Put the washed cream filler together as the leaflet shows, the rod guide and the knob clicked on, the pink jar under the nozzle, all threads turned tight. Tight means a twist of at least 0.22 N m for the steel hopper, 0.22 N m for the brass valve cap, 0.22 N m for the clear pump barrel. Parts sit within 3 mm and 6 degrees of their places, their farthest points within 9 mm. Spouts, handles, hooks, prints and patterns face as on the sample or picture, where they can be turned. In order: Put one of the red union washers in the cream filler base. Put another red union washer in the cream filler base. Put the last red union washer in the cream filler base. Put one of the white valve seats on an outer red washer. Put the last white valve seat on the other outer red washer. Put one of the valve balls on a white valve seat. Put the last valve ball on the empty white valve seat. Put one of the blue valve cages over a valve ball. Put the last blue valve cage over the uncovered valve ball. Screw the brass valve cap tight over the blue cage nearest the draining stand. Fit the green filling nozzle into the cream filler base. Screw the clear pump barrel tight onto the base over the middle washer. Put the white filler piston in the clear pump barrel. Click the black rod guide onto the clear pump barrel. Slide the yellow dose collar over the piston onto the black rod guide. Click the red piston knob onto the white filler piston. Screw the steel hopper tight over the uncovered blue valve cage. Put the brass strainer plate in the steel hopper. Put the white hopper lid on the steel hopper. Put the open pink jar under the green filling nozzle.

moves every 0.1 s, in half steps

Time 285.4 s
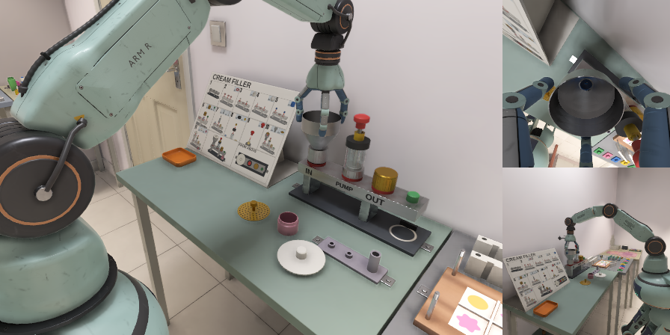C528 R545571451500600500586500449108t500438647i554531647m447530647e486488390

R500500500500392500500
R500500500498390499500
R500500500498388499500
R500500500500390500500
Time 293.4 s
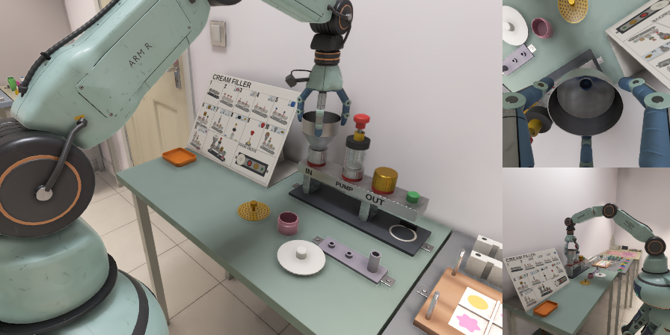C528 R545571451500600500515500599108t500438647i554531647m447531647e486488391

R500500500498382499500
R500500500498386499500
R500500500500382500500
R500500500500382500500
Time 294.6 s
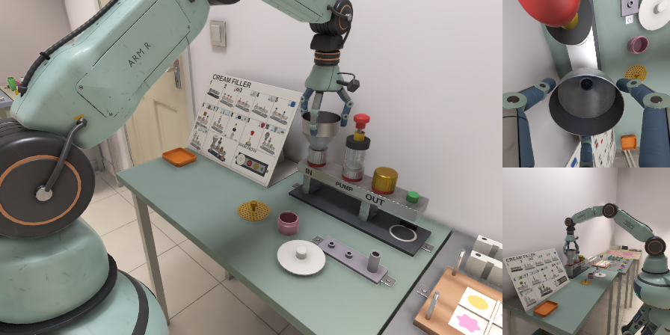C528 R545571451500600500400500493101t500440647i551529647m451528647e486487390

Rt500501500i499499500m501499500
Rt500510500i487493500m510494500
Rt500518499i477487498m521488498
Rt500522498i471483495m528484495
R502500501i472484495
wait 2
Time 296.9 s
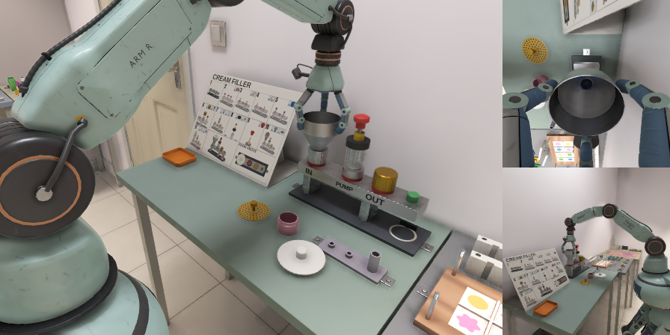C528 R545572450499600499599501516095t500445647i548528647m453527647e486488391

R498500504503616499500
R498500504503616499500
R498500504503614499500
R498500504501614498500
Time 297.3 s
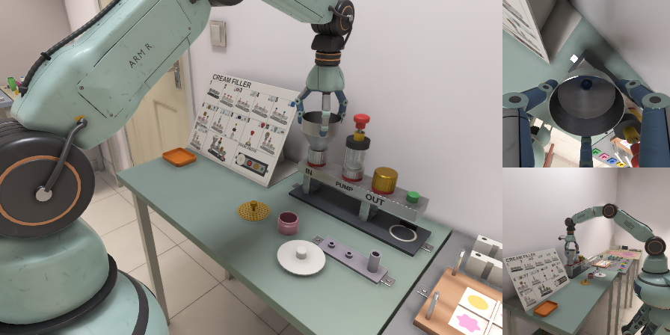C528 R545572450499600500577501436095t500445647i548529647m452527647e486488390

R498500504501612498500
R501500503501584498500
R501500503501552498500
R501500503501538498500
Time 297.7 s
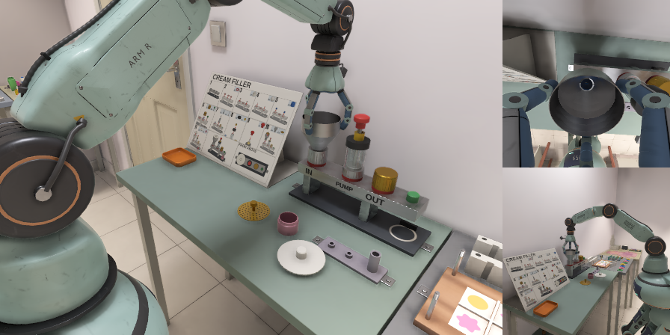C528 R545572451499600500531501405095t500445647i548528647m453528647e486488390

R501500503501536498500
R501500503501536498500
R501500503501534498500
R501500503501526498500
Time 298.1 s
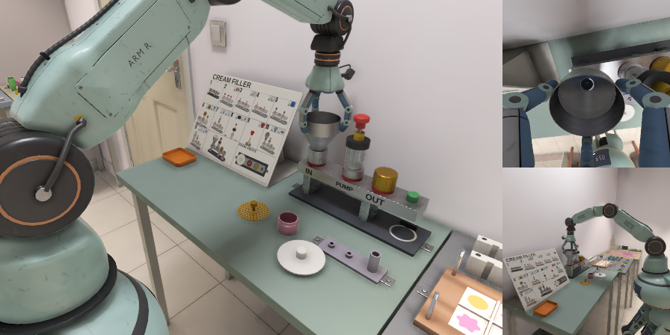C528 R545572451499600501507501400095t500445647i549528647m454529647e486487390

R501500503500516500500
R500500500500494500500
Rt500518498i470487496
hold
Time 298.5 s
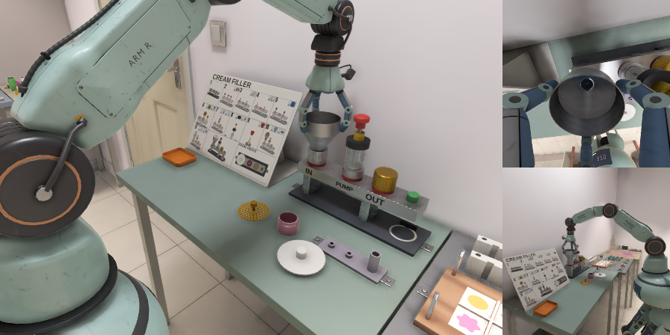C528 R545572451499600501508501400095t500445647i549529647m453528647e486487390

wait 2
Rt500511500i482491499m517491499
R500498500t500502500i497498500m503498500
Rt500498500i501501500m499501500
R500496500t500496500i503502500m497502500
R500486500t500492500i506504500m494504500
R500474500t500492500i507504500m493504500
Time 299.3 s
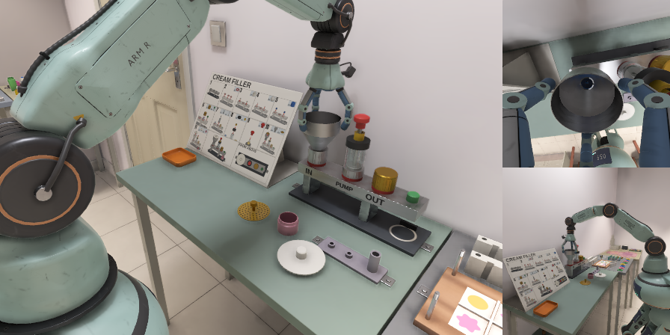C528 R545569451499600501508501400107t500439647i553532647m448531647e486487390

R496450498500492500500t500496500i503501500m495502500
R488430493500480500500t500511500i495496500m505497500
R465432476500466500500t500517500i490494500m509494500
R439452459498454499500t500513500i490494500m509494500
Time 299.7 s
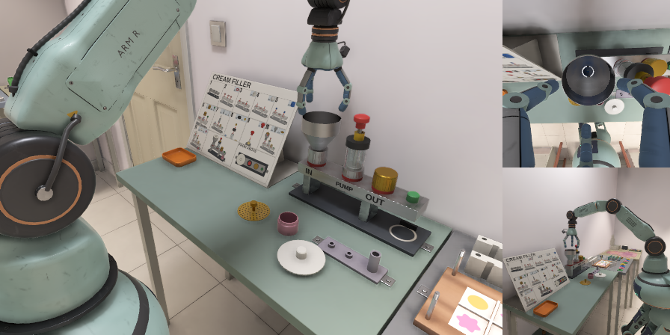C528 R540557447500600501526501404094t500449647i549529647m451528647e482480386

R422484449498446499500t500505500i490494500m510494500
R416512446498442499500i490494500m510494500
R417532449498438499500t500501500i490494500m510495500
R420542454499434502500t500504500i490494500m510494500
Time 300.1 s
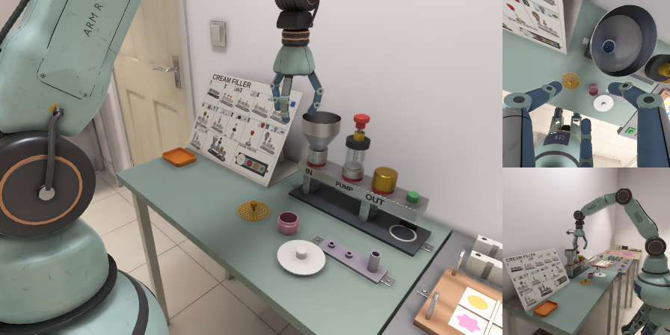C528 R522560436500600500566500425075t500451647i538522647m462522647e469466377

R420552459499430502500t500511500i490494500m511494500
R426560466498430499500t500512500i489494500m511494500
R431572472498430499500t500512500i489494500m511494500
R441582481499430502500t500513500i490494500m510494500
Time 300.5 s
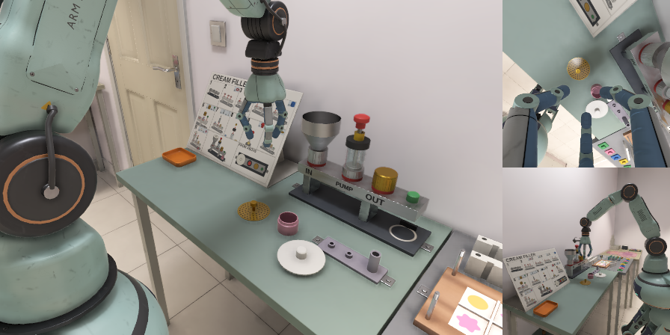C528 R506574429501600500595500468047t500465647i526515647m474515647e461461372

R458592491499434502500t500513500i495497500m505497500
R475598498500438500500t500506500i496498500m504498500
R487602501500442500500t500502499i498499499m502499499
R494602504500448500500t500505498i492495497m508495497
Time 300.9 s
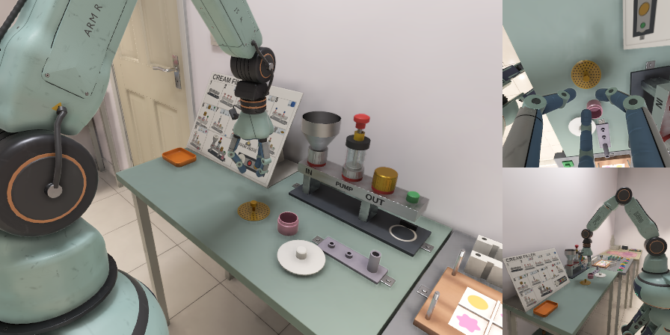C528 R501595428500600500599500513034t500474647i521512646m480512647e465467380

R498598504500458500500t500501500i499499500m501499500
R499586502500468500500t500506498i493496497m507496497
R500564500503482499500t500500501i503502501m497502501
R500536500503494499500
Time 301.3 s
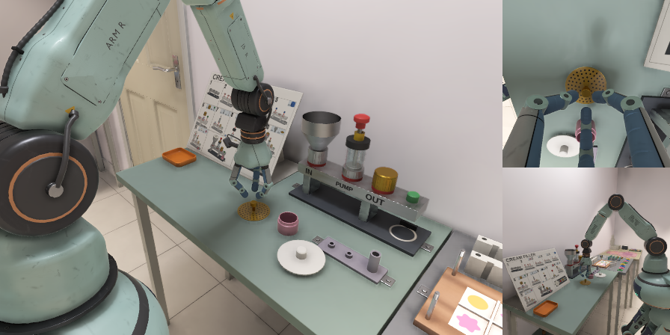C528 R501611429500600501595500532025t500478646i517510645m483510645e471476389

R501516498
Ri502501501
hold
hold
R500510500
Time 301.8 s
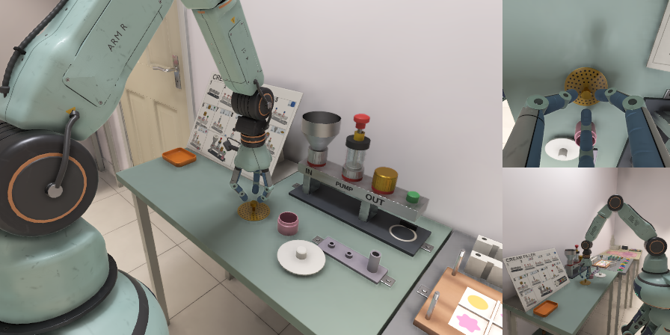C528 R501613428500600501595500532031t500477647i521512646m480511646e472477390

R500520500
R499526502
R499524502
R500514500
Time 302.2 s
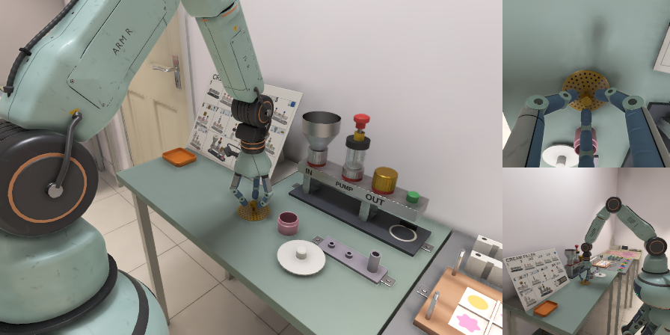C528 R501618429500600501595500532031t500477647i521512646m480511646e473480392

hold
hold
Rt500506500i496498500m504498500
hold
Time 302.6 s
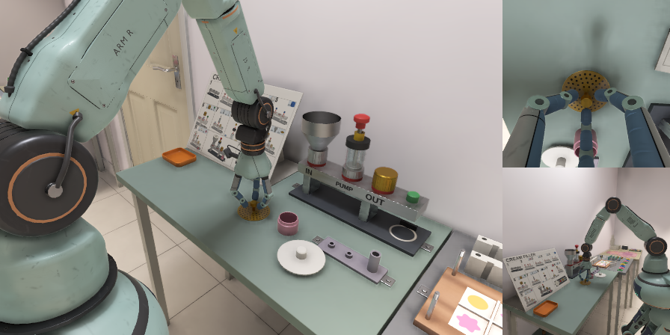C528 R501618429500600501595500532027t500479647i519511647m481511647e474480392

Rt500506500i496498500m504498500
Rt500506500i496497500m504497500
Rt500505500i496497500m504497500
Rt500506500i496497500m504497500
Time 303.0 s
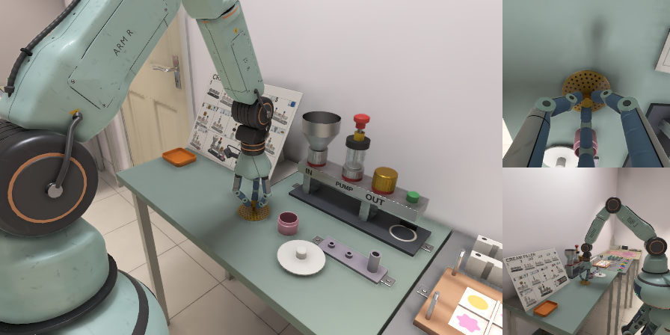C528 R501618428500600501595500532016t500486647i515508647m485508647e474480392

Rt500500499i495498500m501500500
Rt500503499i497499499m503498499
R500502500t500506497i494497496m507496496
Rt500508497i493496495m510495495
Rm509495495
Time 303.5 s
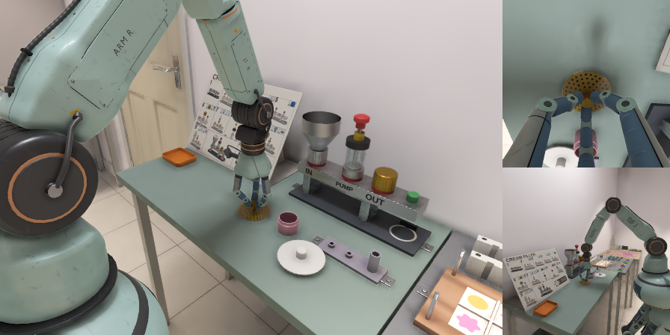C528 R501618428500600501595500532014t500487647i513508646m486508647e474480392

hold
hold
R500486500i492496496
R500468500500498500500
